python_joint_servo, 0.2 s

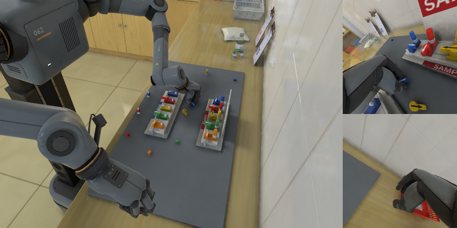R joints 99 94 -112 114 72 -38 49, 611 -352 251, 1 1 -100, 100 3 1, 28, tips 17 24 123, 25 68 125, 6 69 124, -13 40 67. L joints 57 59 -89 108 42 -90 143, 537 267 28, 1 0 -100, -34 -94 0, 11, tips 17 -32 124, 25 -59 125, 6 -59 125, -13 -40 67. Torso joints 699. Base. Camera 786 -545 755, -29 66 -69, 92 40 0
right.servo_j([1.726, 1.644, -1.946, 1.984, 1.256, -0.660, 0.858])
right.gripper.move(0.028)
right.move_thumb(0.017, 0.024, 0.123)
right.move_index(0.025, 0.068, 0.125)
right.move_middle(0.006, 0.069, 0.124)
right.move_ring(-0.013, 0.040, 0.067)
left.servo_j([0.994, 1.037, -1.558, 1.881, 0.727, -1.572, 2.492])
left.gripper.move(0.011)
left.move_thumb(0.017, -0.032, 0.124)
left.move_index(0.025, -0.059, 0.125)
left.move_middle(0.006, -0.059, 0.125)
left.move_ring(-0.013, -0.040, 0.067)
torso.move(0.699)
base.move(0.000, 0.000, 0.000)

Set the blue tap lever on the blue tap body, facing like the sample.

right.move_ring(-0.013, 0.040, 0.066)
left.servo_j([0.995, 1.038, -1.556, 1.882, 0.728, -1.573, 2.491])
left.gripper.move(0.000)
left.move_thumb(0.017, -0.035, 0.124)
left.move_index(0.025, -0.057, 0.124)
left.move_middle(0.006, -0.058, 0.124)
left.move_ring(-0.013, -0.040, 0.068)
